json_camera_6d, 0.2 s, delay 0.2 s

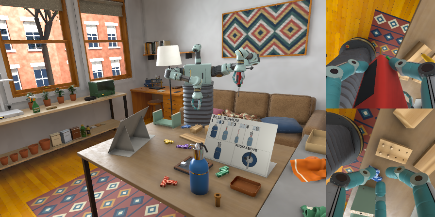R 308 -3 1888, 6 96 26, -75 22 -62, 20, tips 0 -18 147, 16 9 147, -16 9 147. L 652 -225 1799, 7 96 26, 10 25 -96, 38, tips 0 24 144, 18 -21 144, -30 -3 144. Base. Camera 705, -7 -96 -26
{"right": {"position": [0.308, -0.003, 1.888], "rotation": [0.657, 0.156, -0.738, -0.751, 0.215, -0.624], "gripper": 0.020, "thumb": [0.000, -0.018, 0.147], "index": [0.016, 0.009, 0.147], "middle": [-0.016, 0.009, 0.147]}, "left": {"position": [0.652, -0.225, 1.799], "rotation": [0.992, -0.091, 0.082, 0.102, 0.252, -0.962], "gripper": 0.038, "thumb": [0.000, 0.024, 0.144], "index": [0.018, -0.021, 0.144], "middle": [-0.030, -0.003, 0.144]}, "base": [0.000, 0.000, 0.000]}

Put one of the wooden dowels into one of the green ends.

{"right": {"position": [0.304, -0.004, 1.890], "rotation": [0.656, 0.149, -0.740, -0.751, 0.218, -0.623], "gripper": 0.021, "thumb": [0.000, -0.018, 0.147], "index": [0.017, 0.009, 0.147], "middle": [-0.016, 0.009, 0.147]}, "left": {"position": [0.647, -0.229, 1.801], "rotation": [0.992, -0.097, 0.079, 0.101, 0.248, -0.963], "gripper": 0.023, "thumb": [0.000, -0.013, 0.119], "index": [-0.023, 0.009, 0.104], "middle": [0.021, 0.014, 0.104]}, "base": [0.000, -0.001, -0.001]}
